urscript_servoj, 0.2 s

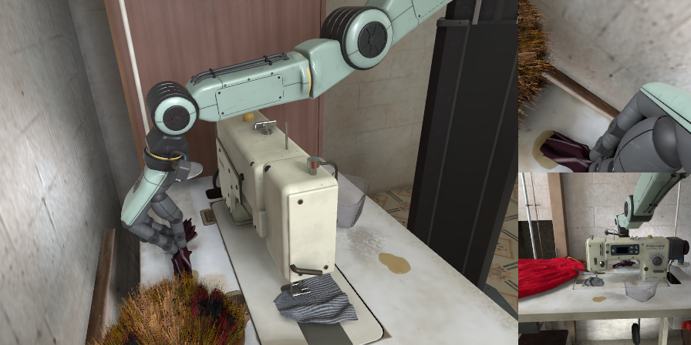R joints 40 55 29 -9 -68 12, 624 -482 43, -28 20 -94, 56 -76 -33, 0, tips 19 43 150, 27 59 150, 5 59 149, -16 58 146. Torso joints 623. Camera 1022 -60 449, -78 -44 -44, -47 88 -5
servoj([0.7050, 0.9612, 0.4984, -0.1657, -1.1808, 0.2157])
rq_move(255)
set_thumb([0.019, 0.043, 0.150])
set_index([0.027, 0.059, 0.150])
set_middle([0.005, 0.059, 0.149])
set_ring([-0.016, 0.058, 0.146])
set_torso([0.623])

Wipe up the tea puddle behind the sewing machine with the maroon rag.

servoj([0.6735, 0.9741, 0.4103, -0.2370, -1.1151, 0.2470])
set_thumb([0.021, 0.061, 0.144])
set_index([0.026, 0.050, 0.146])
set_middle([0.005, 0.057, 0.148])
